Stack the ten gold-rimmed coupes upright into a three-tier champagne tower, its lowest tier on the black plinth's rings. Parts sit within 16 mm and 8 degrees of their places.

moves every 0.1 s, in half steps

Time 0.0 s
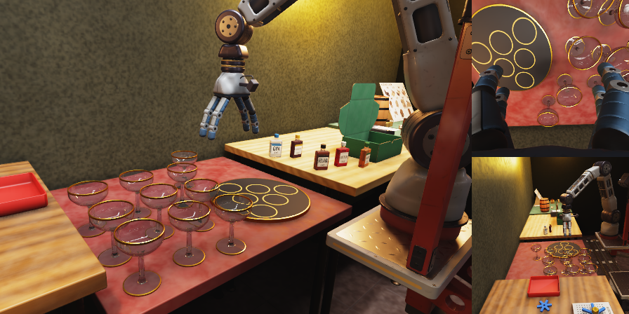C517 R498540449499600500424500435126t518426647i518574647m482574647r482426647e575430420

hold
R495502504t500504500i500496500m500496500r500504500
R488504507t500505500i500495500m500495500r500505500
R471508514
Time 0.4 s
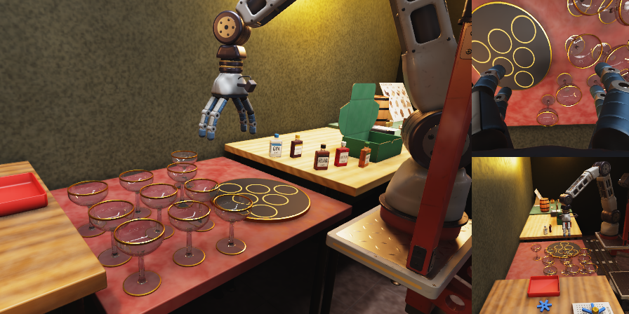C517 R497540450499600500424500435123t518430647i518569647m482569647r482431647e574430421

R452510523500502500500t500504500i500496500m500496500r500504500
R435518534500504500500t500503500i500496500m500496500r500504500
R421526542500506500500t500503500i500496500m500496500r500504500
R414536545500508500500i500500499m500500499r500500499
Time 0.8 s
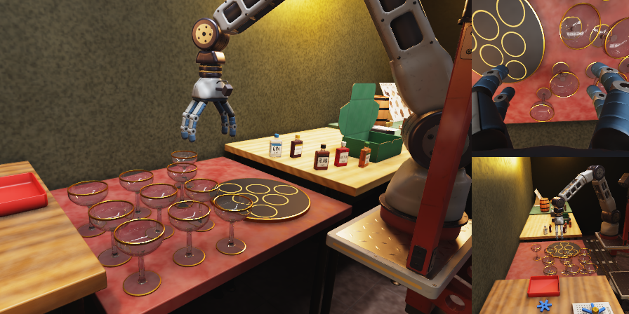C517 R482545457500600500422500438114t518434647i518564647m482564647r482436647e562437426

R414540545500508500500t500507502i500488502m500488502r500512502
R423548540500506500500t500499500i500499500m500499500r500501500
R434556535500506500500t500502500i500496501m500496501r500505501
R452556526t500498499i500505499m500505499r500495499
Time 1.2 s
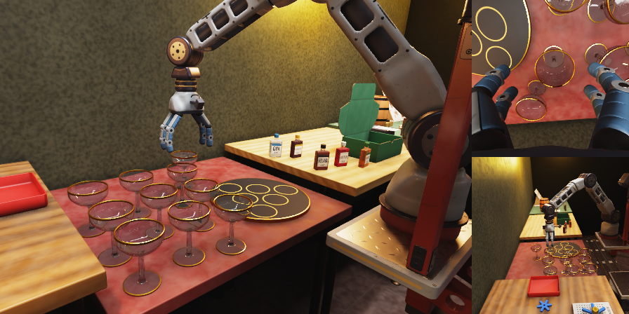C517 R466555466501600500419501442108t518437647i518560648m482560648r482440648e545449434

R470554517501502502500r500496499
R486544508501502502500
R492530503
R498514501
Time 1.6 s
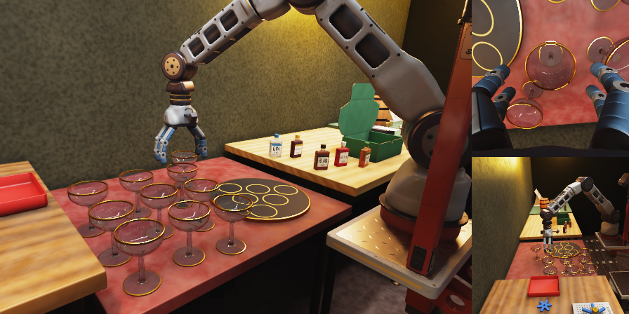C517 R463564467501600500418500443112t518436647i518564647m482564647r482436647e539455437

R500506500
hold
hold
Rt500501500
R504510495t500505500i500497500m500497500r500503500
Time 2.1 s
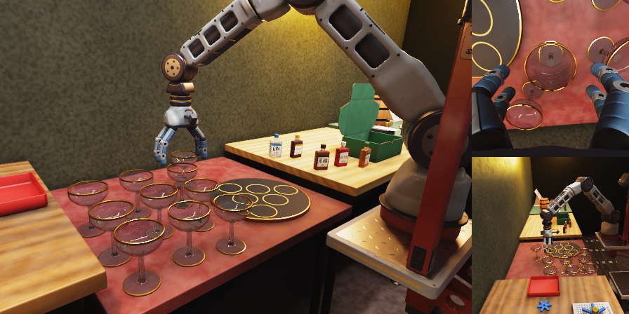C517 R463564467500600500418500443112t518436647i518564647m482564647r482436647e539455437

R506522491t500508500i500494500m500494500r500507500
R504534492t500510500i500491500m500491500r500510500
R503540498t500509500i500489500m500489500r500511500
R502534499i500489500m500489500r500511500
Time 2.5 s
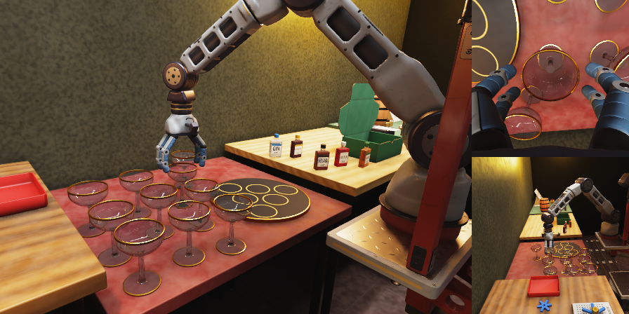C517 R464571466500600500418500443092t518447647i518555647m482555647r482446647e537457437

R502522499t500504500i500489500m500489500r500511500
R500510500t500504500i500489500m500489500r500511500
R500504500t500506500i500496500m500496500r500505500
Rt500507500i500501500m500502500r500499500
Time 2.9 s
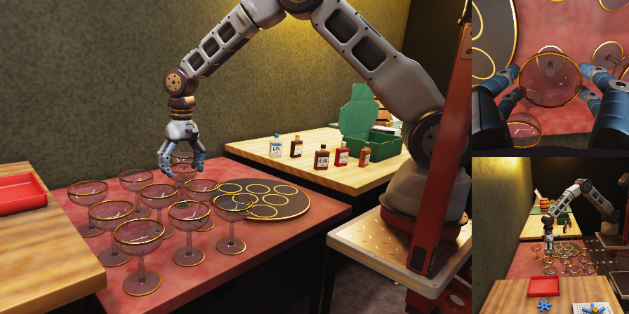C517 R464573466500600500418500443077t518452647i518546647m482546647r482453647e536458437

Rt500497500i500499500m500499500r500502500
Rt500501500i500489500m500489500r500511500
Rt500507500i500480498m500479498r500519499
Rt500513499i500477497m500477497r500524497
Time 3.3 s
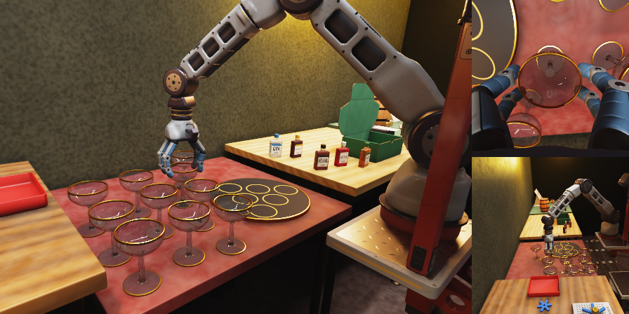C517 R464573466500600500418500443074t519453647i518543647m482544647r482453647e536458437

hold
Ri500480497
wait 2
R503492500
R507480502
R518464507
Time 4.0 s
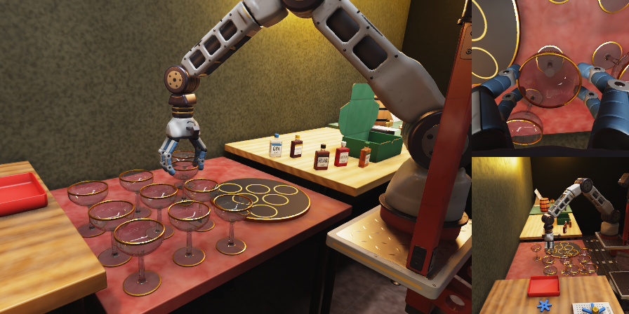C517 R465571466500600500418500443073t519454647i518543647m482544647r482453646e537457437

R534454512498504501500
R560452520498512501500
R582460526500520500500
R596470531502530499500
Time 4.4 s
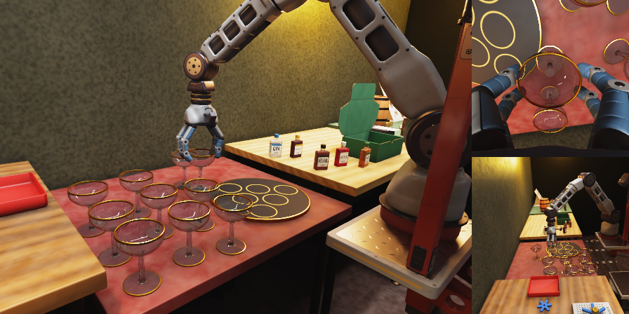C517 R479562471499600500412499452073t519454647i518543647m482544647r482453646e548448437

R598478531502536499500
R601484531500536500500
R601490531499536498500
R601494531499536498500
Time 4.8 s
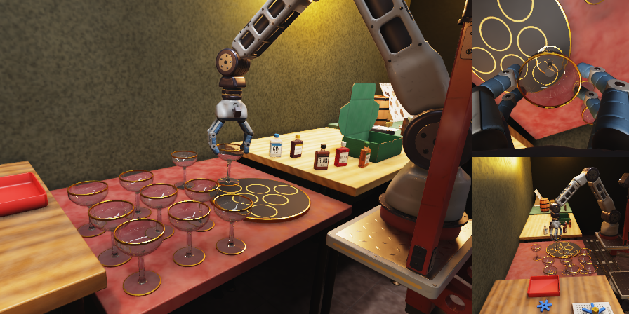C517 R501559478500600500403499478073t519454647i518543647m482544647r482453646e562439438

R600496533500536497500
R600498533502538499500
R601500531500538500500
R601502532500536500500
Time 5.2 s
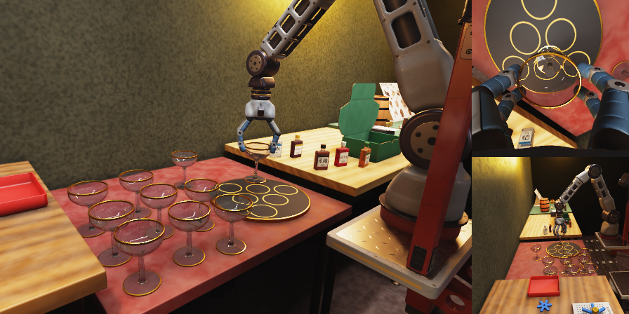C517 R523559485499600500400499506073t519454647i518543647m482544647r482453646e574434438

R600506533500536497500
R594512529500530497500
R585516526500522500500
R567520522500512500500
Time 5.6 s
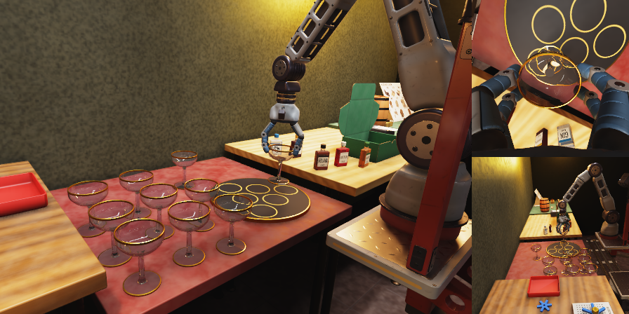C517 R542562491499600500403499525073t519454647i518543647m482544647r482453646e583432440

R549524516
R529524508
R512518503502500499500
R504510502
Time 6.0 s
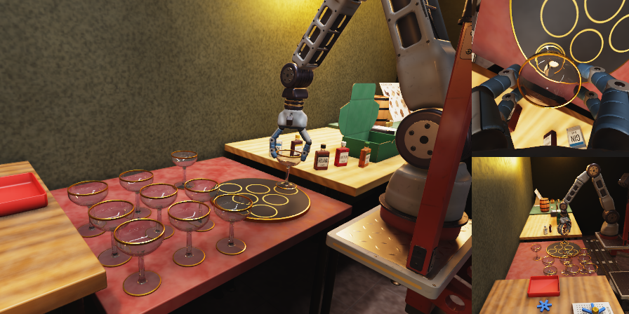C517 R547567493500600500403500526073t519454647i518543647m482544647r482453646e584433443

hold
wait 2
R500502500
R500506500
R497510500
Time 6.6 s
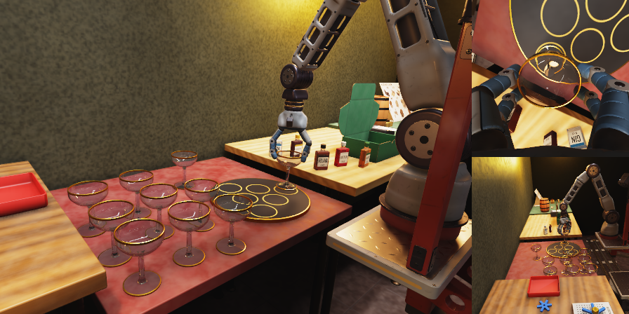C517 R548567493500600500403500526073t519454647i518543647m482544647r482453646e584433443

R497510500
R500510500
R500506500
R500506500
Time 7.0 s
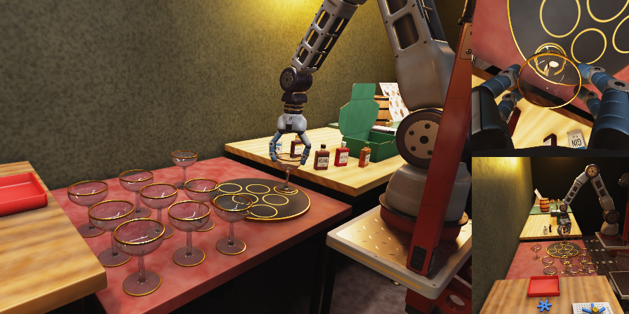C517 R547570493500600500403500526073t519454647i518543647m482544647r482453646e582434445

R500504500
R500506500
R500500500
hold
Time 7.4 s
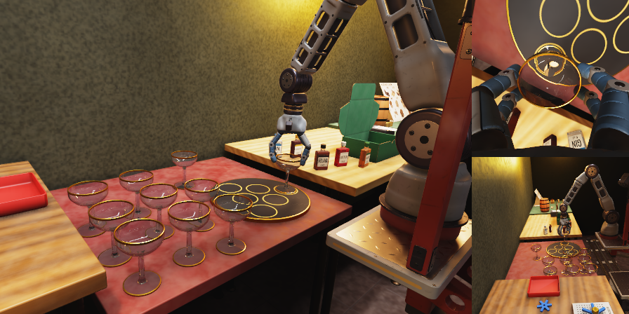C517 R547570493500600500403500526074t519454647i518544647m482544647r482453646e582434445

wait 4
Rt500508500i500485499m500485499r500518499
Rt500503500i500495500m500495500r500506500
Rt500499500i500501500m500501500r500499500
hold
Rt500499500r500499500
R500498500t500499500i500501500m500501500
R500490500t500497500i500503500m500503500r500497500
R498478501t500493500i500509500m500508500r500493500
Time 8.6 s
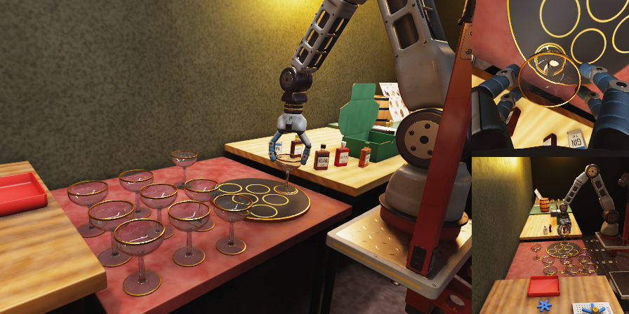C517 R547569493500600500403500526081t519450647i518547647m482548647r482450646e582434445

R496460501t500491500i500511500m500511500r500491500
R488448501500502500500t500490500i500512500m500512500r500490500
R461450504500508500500t500491500i500510500m500510500r500491500
R430462507500514500500r500495500
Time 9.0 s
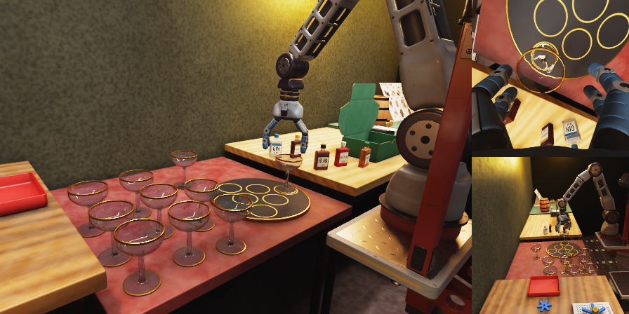C517 R541559494500600500405500530107t519438647i518561647m482561647r482438647e585432440

R406482508499522498500
R394496509499528498500
R388504511500532500500
R388504511501532502500
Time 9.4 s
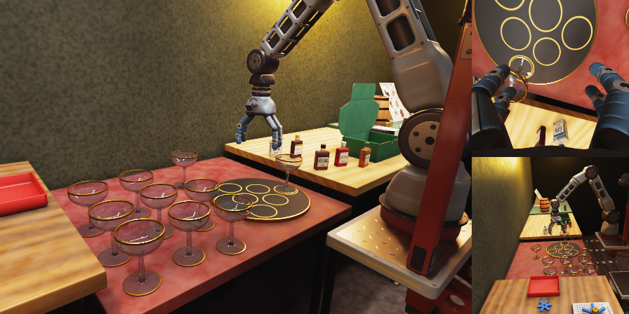C517 R519557496501600500413501549110t519437647i518562647m482562647r482438647e574436443

R388506511501532502500
R390506510500532503500
R390504510498532501500
R388504511500532500500
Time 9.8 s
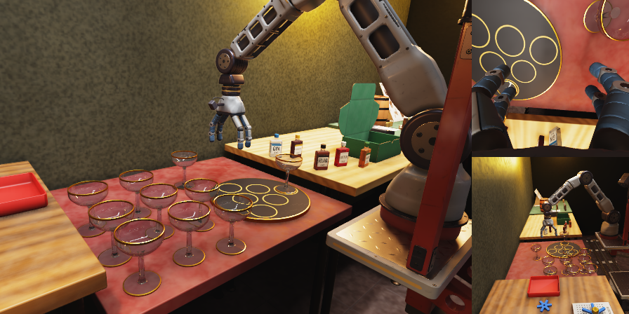C517 R495558498501600499427501569110t519437647i518562647m482562647r482438647e559445448

R387506510501532502500
R390506510501532502500
R397506510501528502500
R404508509500524500500
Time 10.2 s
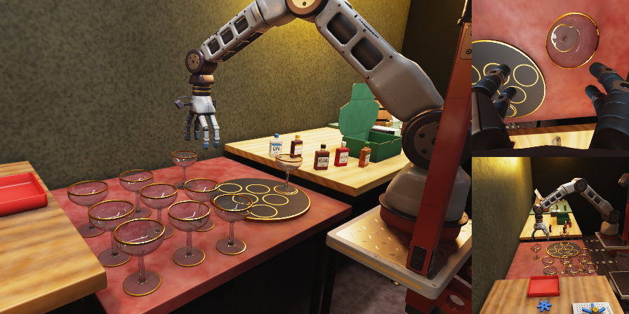C517 R471559500500600500444500583110t519437647i518562647m482562647r482438647e545458452

R423510508500516500500
R441516504501510502500
R465514504
R481516502
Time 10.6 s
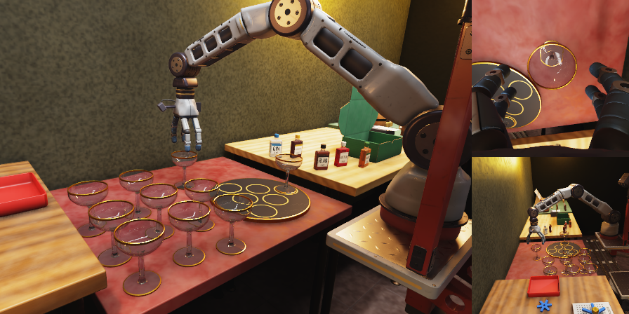C517 R460562501500600500450500587110t519437647i518562647m482562647r482438647e536468454

R493508500
hold
hold
R500512500t500503500i500499500m500499500r500502500
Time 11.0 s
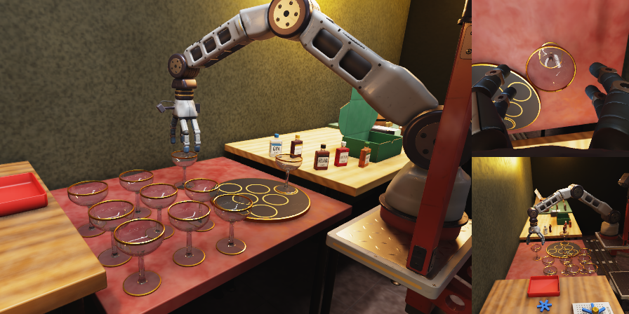C517 R460563501500600500450500587110t519437647i518562647m482562647r482438647e535469454

R497526500t500506500i500496500m500496500r500505500
R499540498t500509500i500493500m500492500r500508500
R500544500t500510500i500490500m500490500r500510500
R500536500t500508500i500489500m500489500r500511500
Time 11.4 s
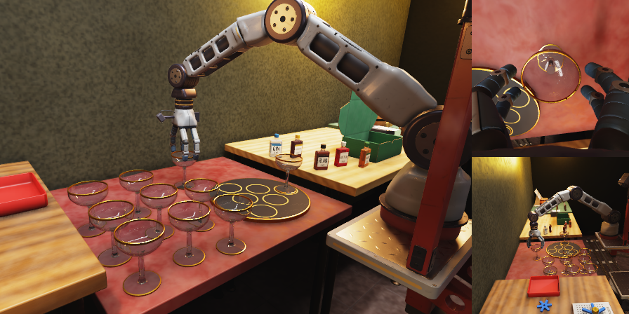C517 R460572501500600500450500587091t519447647i518554647m482554647r482447647e534472455

R500524500t500506500i500489500m500489500r500512500
R500510500t500504500i500489500m500489500r500511500
Rt500505500i500496500m500501500r500505500
Rt500506500i500501500r500499500
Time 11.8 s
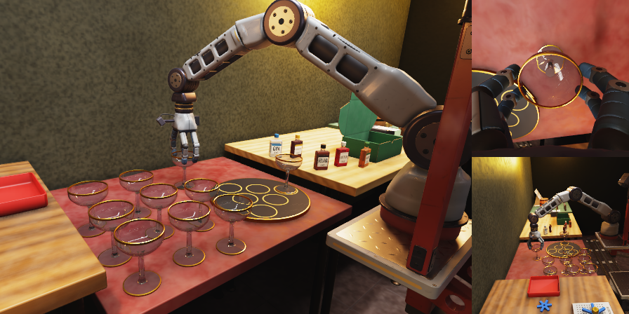C517 R459574501500600500450500587078t519453647i518546647m482548647r482454647e533473456

Rt500498500i500497500m500496500r500504500
Rt500502500i500486499m500486499r500513499
Rt500508499i500477497m500478498r500520498
Rt500512499i500478497m500477497r500523497
Rm500480498r500524497
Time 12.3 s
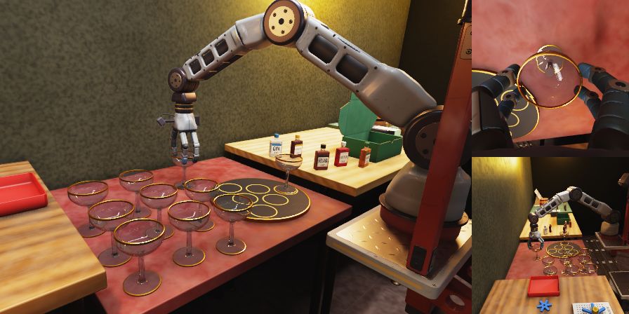C517 R460574501500600500450500587075t519453647i518544646m482544646r482454646e533473456

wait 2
R502492499
R504480499
R514464499
R529454496
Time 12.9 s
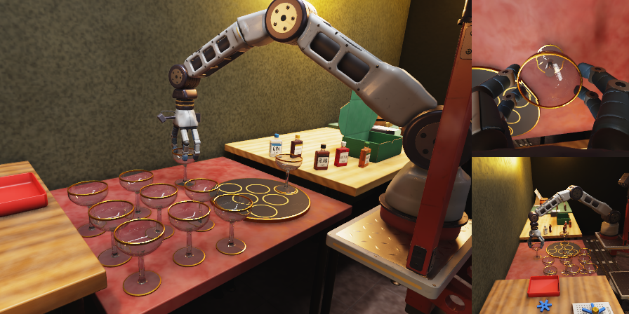C517 R461570501500600500450500587075t519453647i518544646m482544646r482454646e535470455

R554450492500502500500
R576456491499504498500
R593466490499504498500
R600478487500504500500
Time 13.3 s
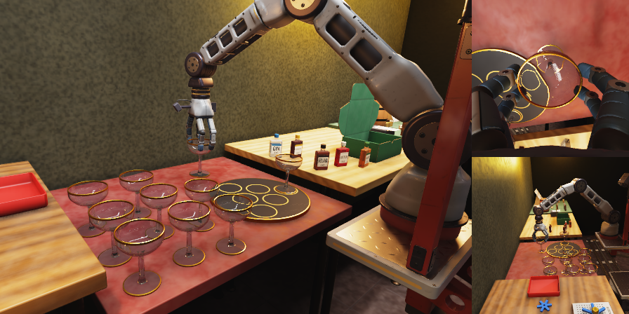C517 R476561499500600500452500588075t519453647i518544646m482544646r482454646e546456451

R605488486500506500500
R605494486499506498500
R605500486499506498500
R604504485
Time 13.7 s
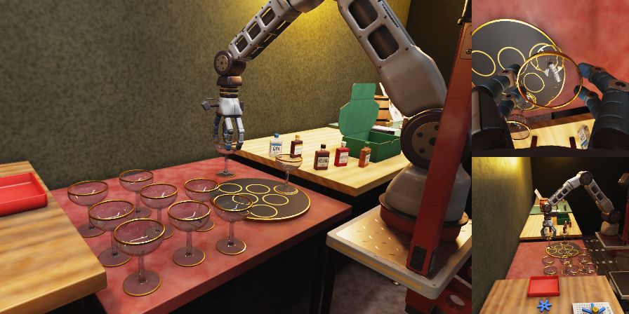C517 R499560496500600500455500590075t519453647i518544646m482544646r482454646e560444447

R598510487500504500500
R586516488499504498500
R564524492
R544528495
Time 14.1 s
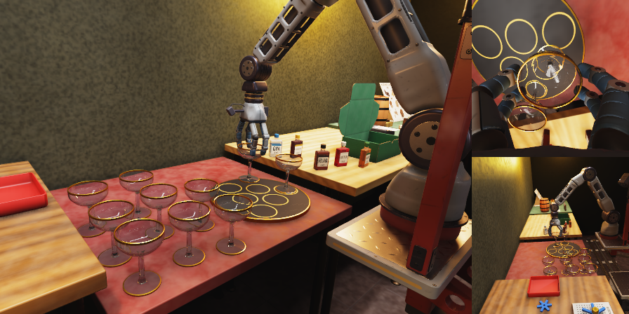C517 R517563494500600500458500591075t519453647i518544646m482544646r482454646e569439445

R525524496
R512518499
hold
hold
